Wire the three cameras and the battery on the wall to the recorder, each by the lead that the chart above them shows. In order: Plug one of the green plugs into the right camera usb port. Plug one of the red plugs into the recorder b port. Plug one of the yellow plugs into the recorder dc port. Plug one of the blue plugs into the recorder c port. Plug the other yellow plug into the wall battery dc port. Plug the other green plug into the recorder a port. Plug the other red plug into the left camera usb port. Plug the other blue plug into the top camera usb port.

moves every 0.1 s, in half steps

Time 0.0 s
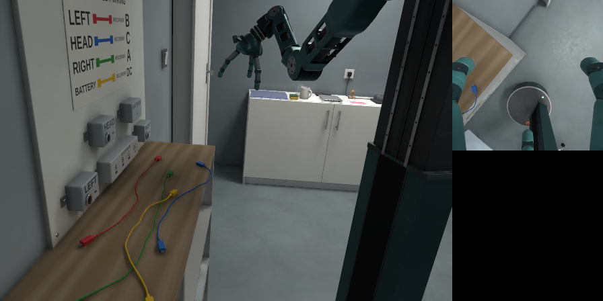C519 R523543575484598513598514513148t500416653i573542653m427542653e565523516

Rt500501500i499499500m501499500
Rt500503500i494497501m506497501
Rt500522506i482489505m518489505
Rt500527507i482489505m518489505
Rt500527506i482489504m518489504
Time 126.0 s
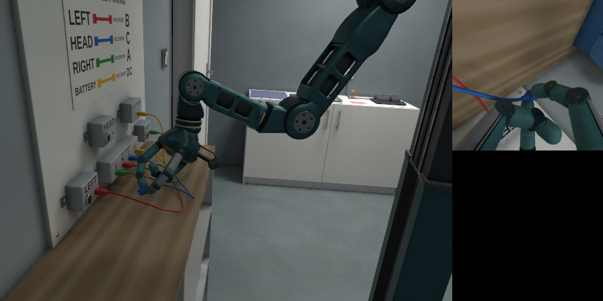C519 R466581418450568447453427451021t500529604i512507649m488507648e549547452

R474486555500536500500
R474486557500536500500
R472484554500538500500
R474486555500538500500
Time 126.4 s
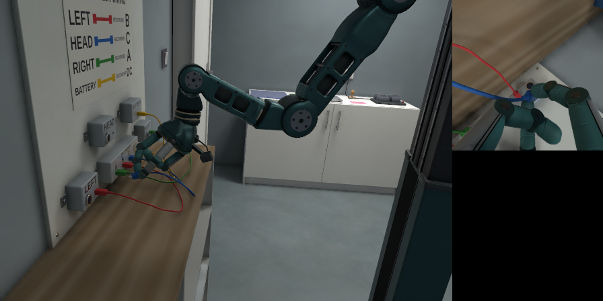C519 R460579430437568462442427465021t500529604i512507649m488507648e548547454

R474486555500538500500
R474486557500538500500
R474486555500538500500
R474486555500538500500
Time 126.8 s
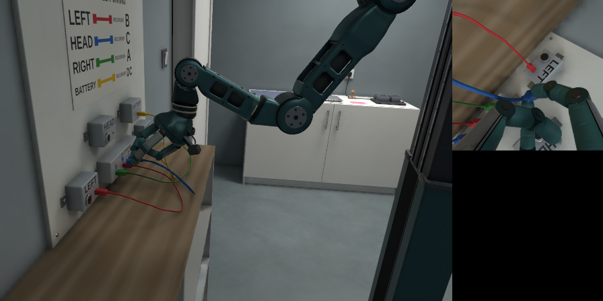C519 R455576440430568478435427480021t500529604i512507649m488507648e545545456

R474486555500538500500
R472486554502538501500
R473486552502536501500
R476488549500526500500
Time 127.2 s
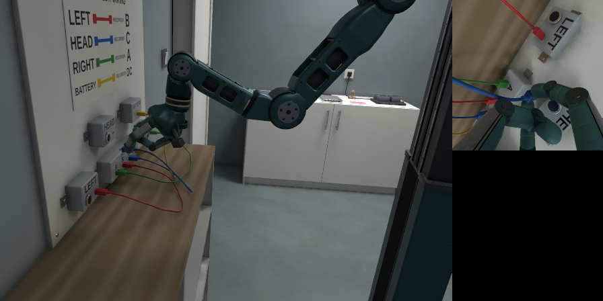C519 R449573454427568500432427500021t500529604i512507649m488507648e541543457

R481490540500516500500
R488494524
hold
R502500501500500500500
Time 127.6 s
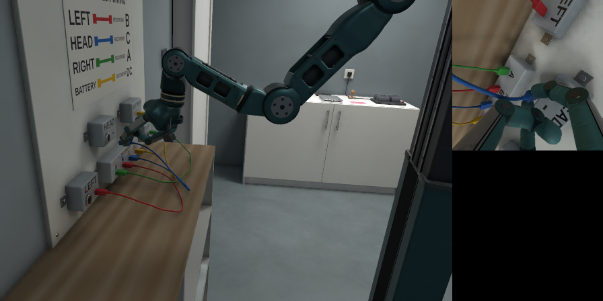C519 R446572459427568505432427505021t500529604i512507649m488507648e538541459

hold
hold
R500494506
R500488515499500502500
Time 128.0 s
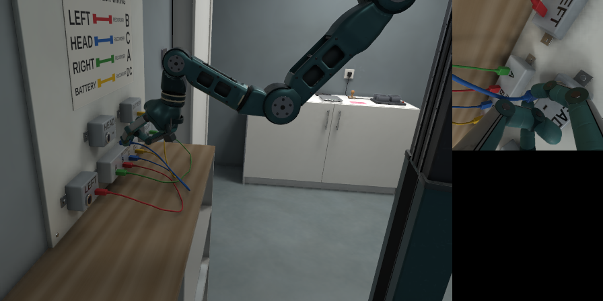C519 R446571460427568505432427505021t500529604i512507649m488507648e538541459

R495480523501500504500
R492480525501498504500
R486484519
R484492512
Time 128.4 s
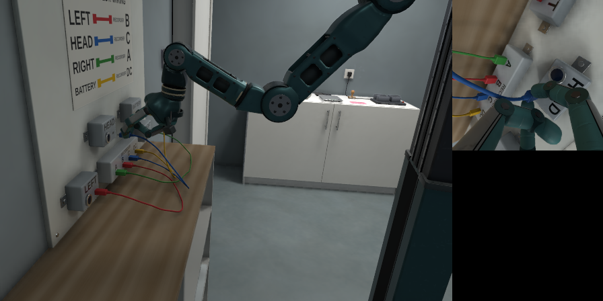C519 R445568464425566505434425504021t500529604i512507649m488507648e537540461

hold
R496500501
hold
hold
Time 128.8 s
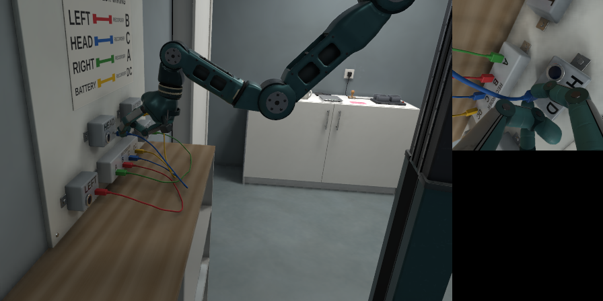C519 R443567465425566505434425504021t500529604i512507649m488507648e536539461

R500498500500502500500
R496498501
R494498500
R492498499
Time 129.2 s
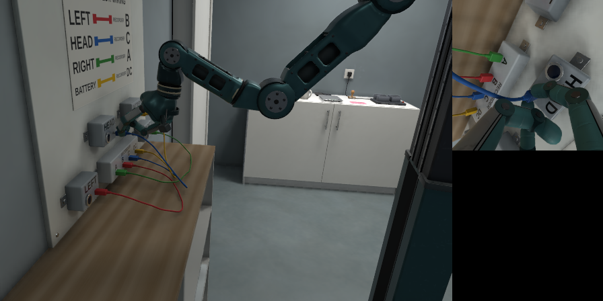C519 R442567465425566505434425505021t500529604i512507649m488507648e535538461

R489500501
R487500500
hold
R491500501
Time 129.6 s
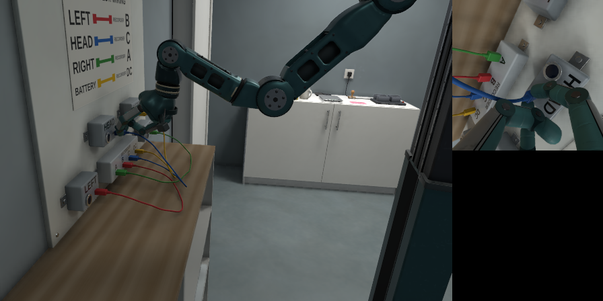C519 R441567465425566505434425505021t500529604i512507648m488507648e534537461

hold
hold
R489502501
R487502502
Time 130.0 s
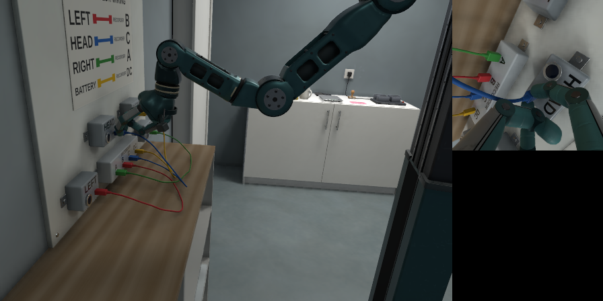C519 R441567465426567505434425505021t500529604i512507648m488507648e534537461

R483502501
R480504502
R479504502
R479504502
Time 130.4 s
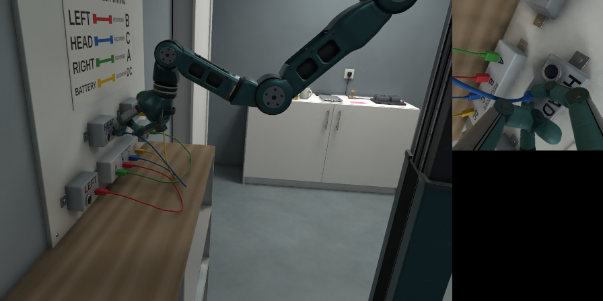C519 R440567465426567505433425505021t500529604i512507648m488507647e533536461

R480504502t500501502
R480502502
Rt500500499
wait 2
R487502500
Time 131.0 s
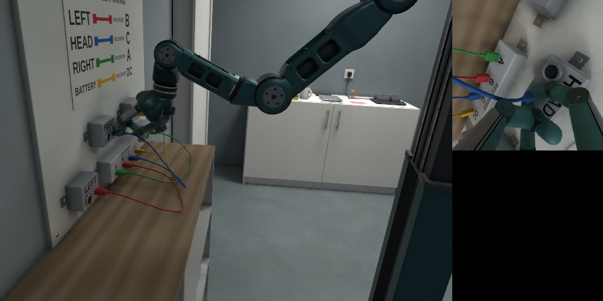C519 R440567465426567505433426505021t500529604i512507648m488507647e533536461

R492500499
R498500499
R503500499
R502500501
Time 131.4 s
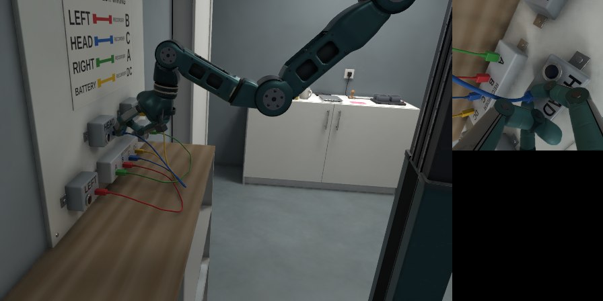C519 R440567465425566505434425505021t500529604i512507648m488507648e534537461

R502500501
hold
hold
hold
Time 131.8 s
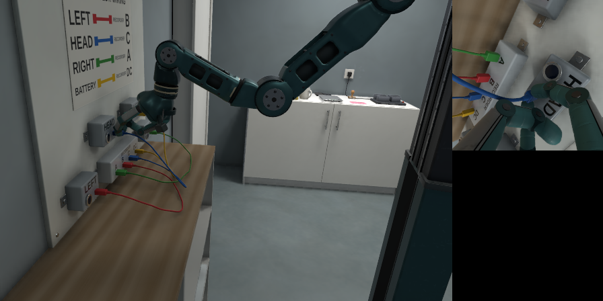C519 R440567465425566505434425505021t500529604i512507648m488507648e534537461

hold
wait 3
Rt500500502i507504499m493504499
hold
R502498501t500501502i507504498m493504498
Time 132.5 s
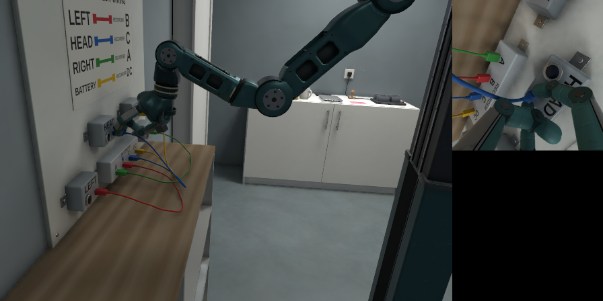C519 R440567465425566505434425505026t500529605i516509647m484509647e534537461

Ri508504498m492505498
Rt500500498i508505503m492505503
Ri504502504m496502504
Ri500500503m501499503
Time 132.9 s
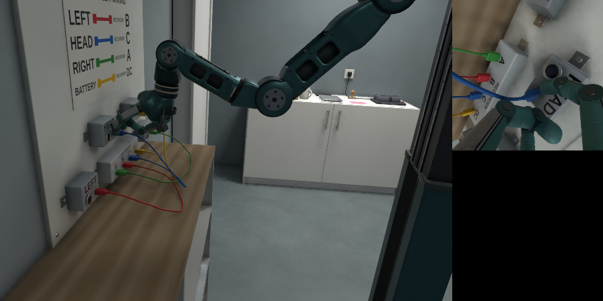C519 R441567465425566505434425505040t500529604i524514649m475514648e534537461

Ri499499503m502499503
Ri500500503m500500503
Rt500500501
hold
Rt500500502
R503498499
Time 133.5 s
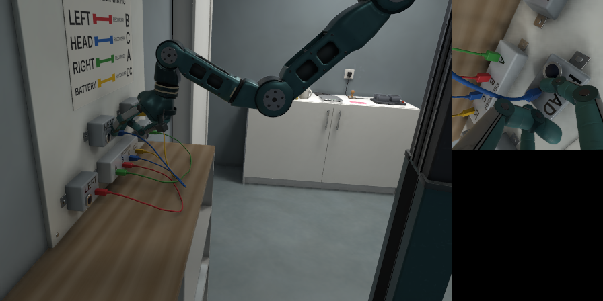C519 R441567465425566505434425505040t500529605i524514653m476514652e534537461

R515482498501500504500
R532468498501500509500
R556462495500500519500
R577466495499500529500
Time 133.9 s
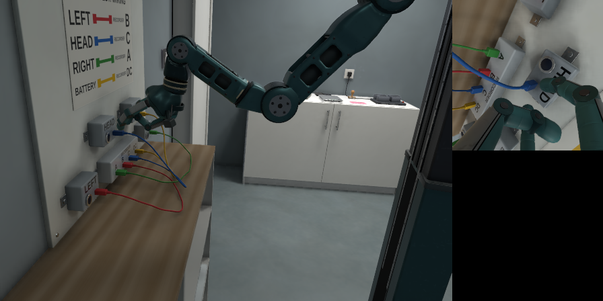C519 R446562464421561505439421504040t500529606i524514653m476514652e540542461

R592474494499502535500
R594480494501502536500
R580486494502500528500
R558492495501500517500
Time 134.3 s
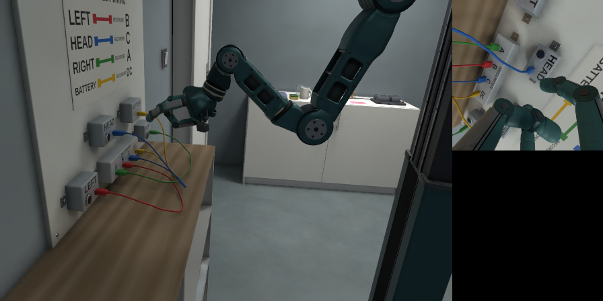C519 R464556463409542506459409505040t500529606i524514653m476514652e563554460

R528496496
R509500499
hold
hold
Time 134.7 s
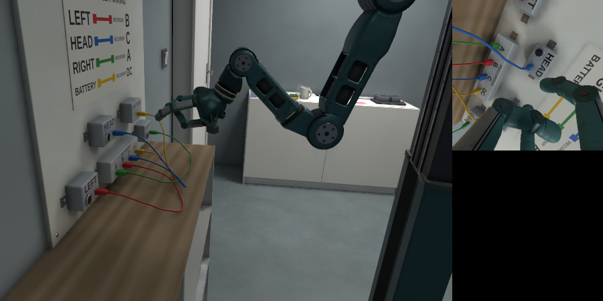C519 R468556463408539506461408505040t500529606i524514653m476514652e568556460

hold
hold
hold
hold
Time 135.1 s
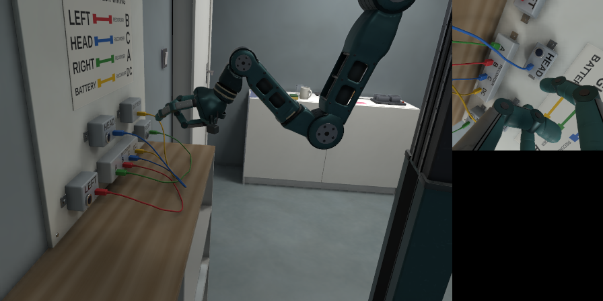C519 R468556463408539506461408505040t500529606i524514653m476514652e568556460

hold
hold
hold
hold
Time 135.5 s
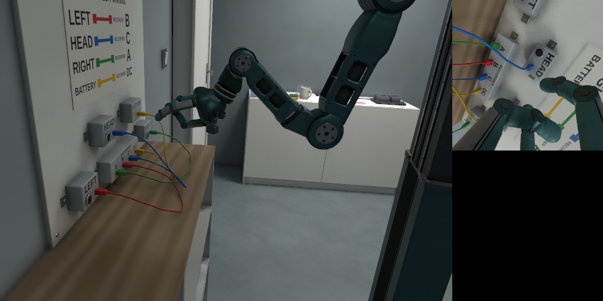C519 R468556463408539506461408505040t500529606i524514653m476514652e568556460

hold
hold
hold
hold
hold
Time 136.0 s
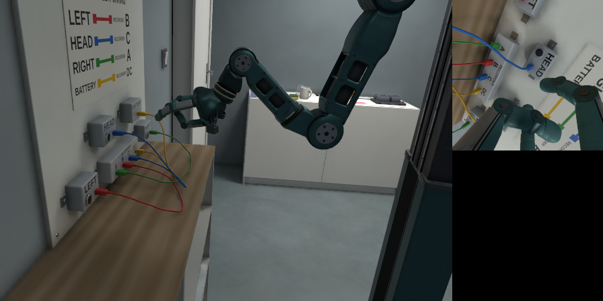C519 R468556463408539506461408505040t500529606i524514653m476514652e568556460

done
